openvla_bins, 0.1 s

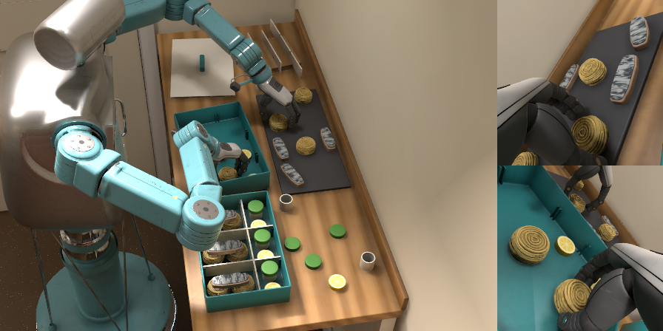R -58 23 1873, 0 70 71, 85 -37 37, 48, tips 15 16 124, 21 79 125, 4 79 125. L 86 -134 2019, 0 70 71, -94 -25 25, 67, tips 15 -5 125, 21 -88 125, 4 -87 126. Base. Camera 1386, 0 -70 -71

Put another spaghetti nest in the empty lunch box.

128 129 129 128 128 128 88 128 128 128 128 128 128 128 128 128 128 129 129 128 128 128 178 128 128 128 128 128 128 128 128 128 128 128 128
